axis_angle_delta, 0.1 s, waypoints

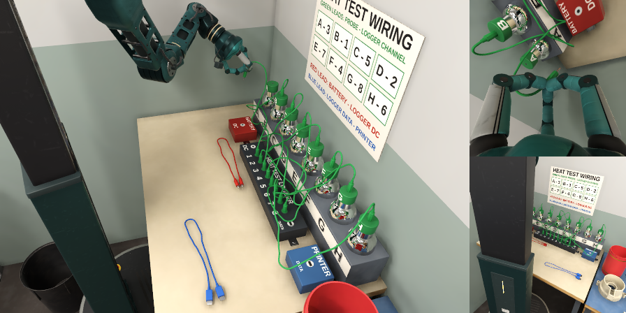R 540 179 242, 55 -14 -82, -7 97 -21, 1, tips 0 -10 137, 5 3 134, -9 5 137. Base. Camera -55 -745 797, 39 65 -65, 86 -51 1

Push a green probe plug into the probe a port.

position: 4.7 -3.9 3.0; rotation: -0.60 -0.69 -0.39 8.9; gripper: 1.2; thumb: 0.0 1.9 -1.6; index: -1.9 -1.1 -1.9; middle: 2.3 -1.4 -2.4
base: 0.0 0.0 0.0
